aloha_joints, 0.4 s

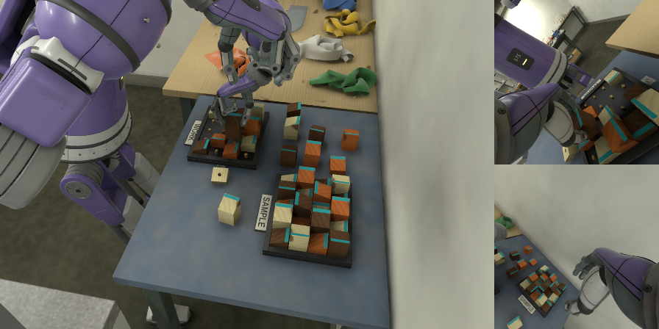R joints 152 86 -97 132 -87 93 -134, 335 -300 410, 1 0 -100, 100 0 1, 51, tips 15 14 124, 24 80 126, 6 80 125, -10 40 66. L joints 84 18 -90 93 110 -93 -124, 299 -16 96, -7 -23 -97, 97 -26 0, 33, tips 15 -23 124, 24 -70 125, 7 -70 125, -10 -43 55. Torso joints 514. Base. Camera 298 -804 730, 3 70 -71, 100 -5 -1
[1.465, 0.310, -1.571, 1.627, 1.918, -1.628, -2.165, 0.34, 0.015, -0.023, 0.124, 0.024, -0.070, 0.125, 0.007, -0.070, 0.125, -0.010, -0.043, 0.055, 2.646, 1.499, -1.691, 2.301, -1.513, 1.615, -2.339, 0.53, 0.015, 0.014, 0.124, 0.024, 0.080, 0.126, 0.006, 0.080, 0.125, -0.010, 0.040, 0.066, 0.514, 0.000, 0.000, 0.000]

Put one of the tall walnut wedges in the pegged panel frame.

[1.463, 0.301, -1.580, 1.623, 1.904, -1.622, -2.147, 0.19, 0.017, -0.047, 0.117, 0.022, -0.058, 0.122, 0.006, -0.059, 0.121, -0.010, -0.042, 0.056, 2.646, 1.499, -1.692, 2.300, -1.513, 1.614, -2.339, 0.53, 0.015, 0.014, 0.124, 0.024, 0.080, 0.126, 0.006, 0.080, 0.125, -0.010, 0.040, 0.066, 0.514, 0.000, 0.000, 0.000]
